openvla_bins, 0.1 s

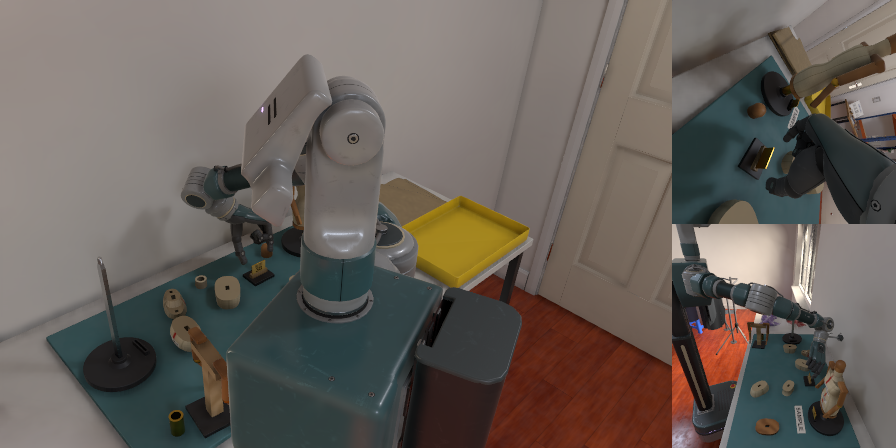R -187 67 1382, 19 93 30, 72 -34 61, 41, tips 15 8 125, 15 85 125, 6 44 74, -10 40 66, -22 39 60. Base. Camera 891, 5 -84 -54

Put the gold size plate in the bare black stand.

127 135 132 128 128 128 92 128 128 128 128 128 128 128 128 128 128 128 128 128 128 128 128 128 128
